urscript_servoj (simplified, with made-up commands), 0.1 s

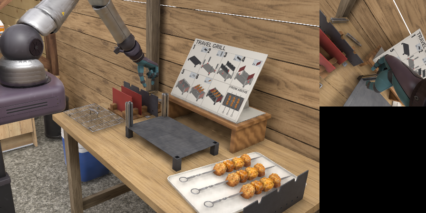R joints -26 59 -1 77 117 -19 -112, 668 229 209, 4 -19 -98, 98 18 0, 23, tips 15 21 124, 15 73 126, 7 44 74, -10 40 66, -22 39 60. Torso joints 854. Base. Camera -207 -984 686, 57 73 -37, 79 -61 2
servoj([-0.4593, 1.0312, -0.0239, 1.3501, 2.0385, -0.3362, -1.9513])
rq_move(195)
set_thumb([0.015, 0.021, 0.124])
set_index([0.015, 0.073, 0.126])
set_middle([0.007, 0.044, 0.074])
set_ring([-0.010, 0.040, 0.066])
set_little([-0.022, 0.039, 0.060])
set_torso([0.854])
set_base([0.000, 0.000, 0.0000])

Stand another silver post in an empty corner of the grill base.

servoj([-0.4061, 0.9908, 0.0405, 1.4329, 2.0428, -0.1785, -1.9807])
set_little([-0.021, 0.039, 0.059])
set_base([0.000, 0.000, -0.0002])
